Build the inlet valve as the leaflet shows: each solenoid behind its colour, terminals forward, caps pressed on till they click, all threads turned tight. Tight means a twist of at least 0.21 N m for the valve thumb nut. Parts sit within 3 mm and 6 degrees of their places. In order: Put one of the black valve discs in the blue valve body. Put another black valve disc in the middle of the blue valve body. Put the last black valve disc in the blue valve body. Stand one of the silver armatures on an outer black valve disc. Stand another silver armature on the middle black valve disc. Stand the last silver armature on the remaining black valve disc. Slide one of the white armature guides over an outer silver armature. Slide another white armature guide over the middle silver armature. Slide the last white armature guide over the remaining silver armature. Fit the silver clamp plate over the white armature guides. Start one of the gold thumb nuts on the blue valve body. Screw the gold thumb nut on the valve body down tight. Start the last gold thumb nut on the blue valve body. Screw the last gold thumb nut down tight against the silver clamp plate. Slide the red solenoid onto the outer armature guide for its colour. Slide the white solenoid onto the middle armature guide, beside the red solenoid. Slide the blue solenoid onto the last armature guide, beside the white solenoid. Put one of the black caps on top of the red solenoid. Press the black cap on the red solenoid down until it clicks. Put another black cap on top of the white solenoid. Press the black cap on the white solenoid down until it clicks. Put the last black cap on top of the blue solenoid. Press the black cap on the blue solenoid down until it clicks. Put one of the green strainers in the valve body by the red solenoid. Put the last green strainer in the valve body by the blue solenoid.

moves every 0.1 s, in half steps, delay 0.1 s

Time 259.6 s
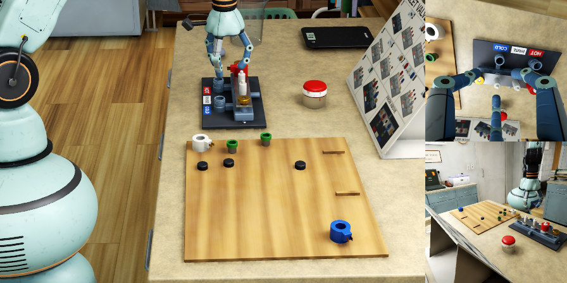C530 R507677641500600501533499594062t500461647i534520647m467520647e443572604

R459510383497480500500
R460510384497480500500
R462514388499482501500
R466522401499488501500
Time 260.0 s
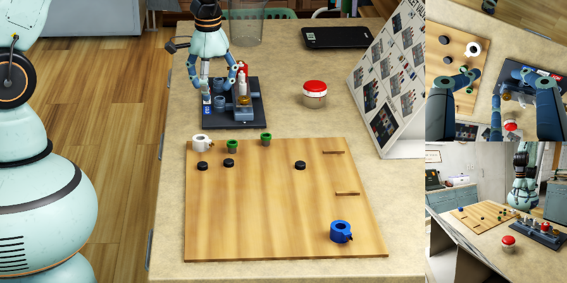C530 R498680615500600501518499598062t500461647i534520647m467520647e435562593

R476542428497494500500
R486558458
R494556480
R497542494
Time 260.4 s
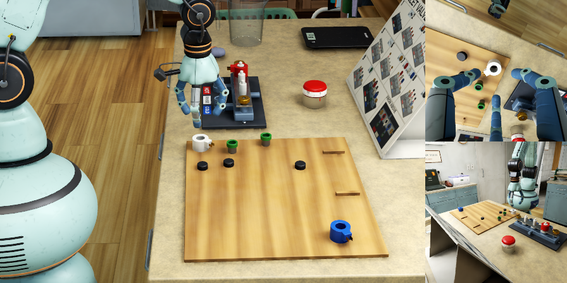C530 R493689601500600500514500599062t500461647i534520647m467520647e435561588

R500522500
R500508500500498500500
hold
hold
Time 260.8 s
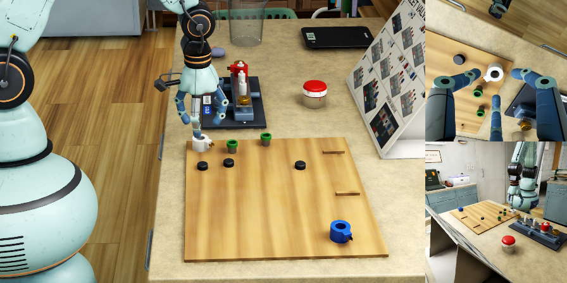C530 R493694601500600500513500599062t500461647i534520647m467520647e439563589

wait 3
R501514499t500506500i495497500m504497500
R500528497
R500536497t500506500m504497500
R500536497t500506500i495497500m505497500
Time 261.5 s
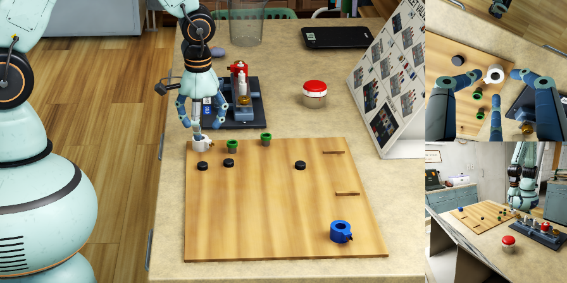C530 R493697601500600500513500599055t500465647i531518647m469518647e441565590

R499528499t500506500i495497500m505498500
R500518500t500506500m505498500
R500510500t500506500i495497500m505497500
Rt500506500i495497500m504497500
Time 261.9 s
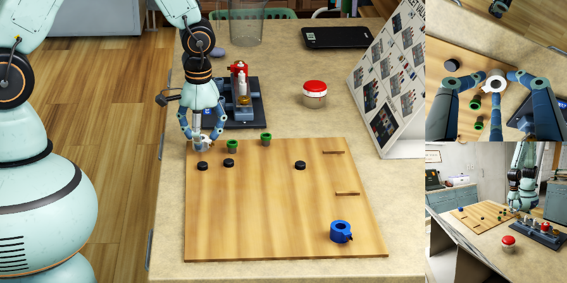C530 R493703600500600500513500599042t500472647i526515647m474515647e445568591

Rt500506500i495497500m504497500
Rt500501500i499499500m505497500
Rt500503498i496497498m504498498
Rt500508496i490494495m510495495
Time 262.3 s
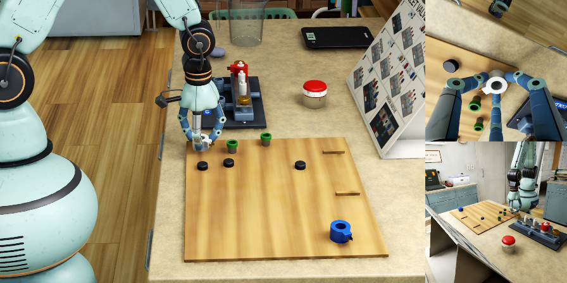C530 R493703600500600500513500599035t500476648i523513647m477513647e446568591

R500498500t500511495i486492494m512493494
R500484500
R500466503500502500500m511494496
R503446508500512500500t500510497
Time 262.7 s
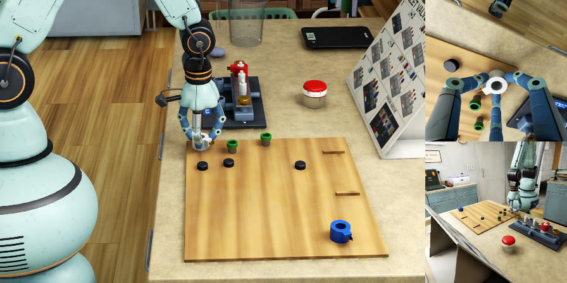C530 R493702600500600500513500599033t500477646i522513647m479512646e445567591

R506434517500524500500m512493495
R513440533500542500500t500511496i485491493m514492494
R520456545500556500500t500513495i484490493m515491493
R524470549500562500500t500513494i483490492m516491492
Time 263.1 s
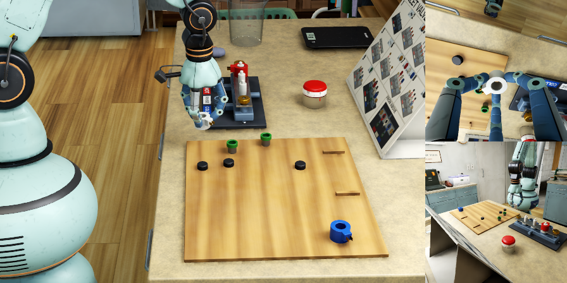C530 R494690604500600500532500595032t500477647i522513646m478512646e437562590

R523478551501564501500
R520480548501564501500
R520480548501566501500
R521482547500564500500
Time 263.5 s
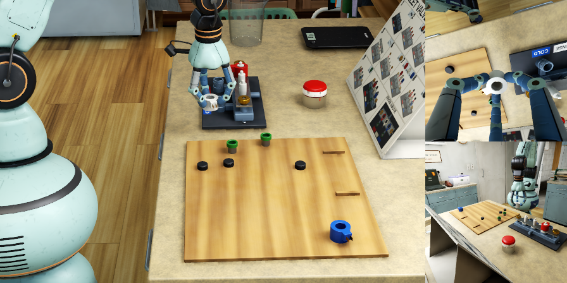C530 R499684615500600500572500569032t500477646i522513646m479512646e438564593

R521482549500564500500
R521482549501564499500
R521480549501564499500
R521480549503564500500
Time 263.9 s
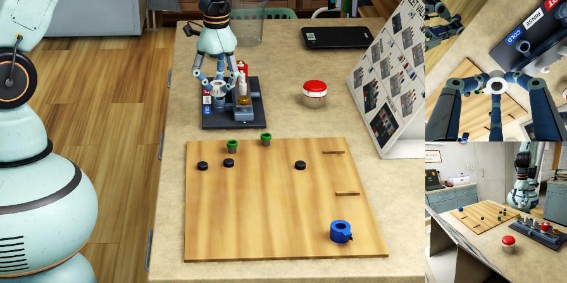C530 R504680626500600499596500528032t500477646i522513646m479512646e440566597

R521482549501564501500
R523482548500566500500
R523480548501564499500
R520480548501562499500
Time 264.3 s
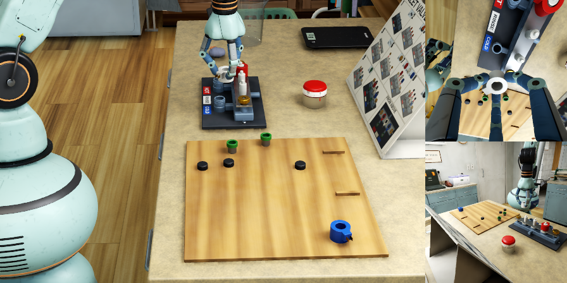C530 R509676637500600499598500479032t500477646i522513646m479512646e442570601

R520480548501564501500
R521482552501564501500
R523482554501562499500
R526484557501554499500
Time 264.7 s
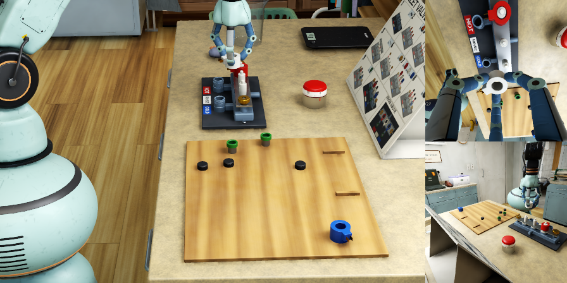C530 R513672648499600500576500435032t500477646i522513646m479512646e446575605

R526492559500542500500
R521518547500524500500
R514542531500510500500
R507546516
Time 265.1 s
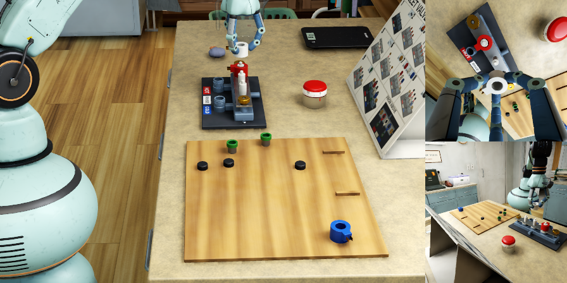C530 R518671660500600499553500415032t500477646i522513646m479512646e451583611

R501538504501500499500
R499522499
hold
hold
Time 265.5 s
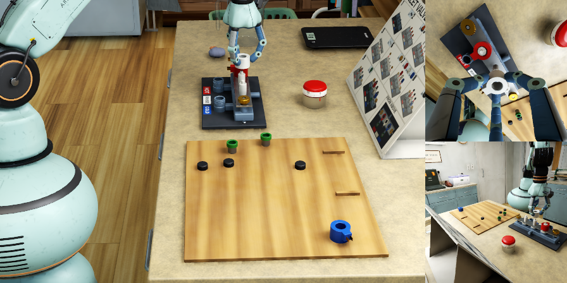C530 R519679662500600500552500414032t500477646i522513646m479512646e453587614

hold
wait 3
R499512501
R497526503500502500500
R497532503
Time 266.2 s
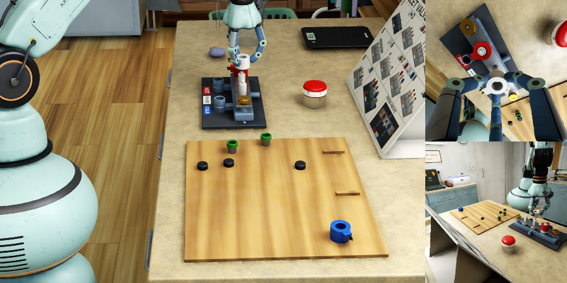C530 R519680662500600500552500414032t500477646i522513646m479512646e453587614

R499532501
R500532500
R500532500500502500500
R500528500
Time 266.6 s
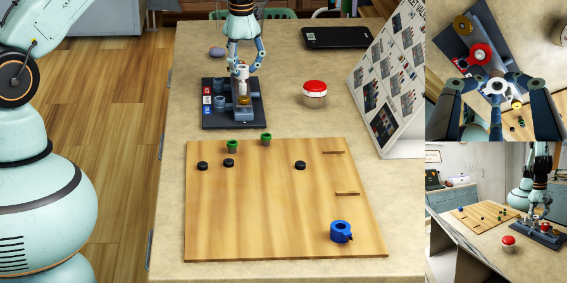C530 R519687662500600500551500414032t500477646i522513646m479512646e454589615

R500520500
R500510500
hold
hold
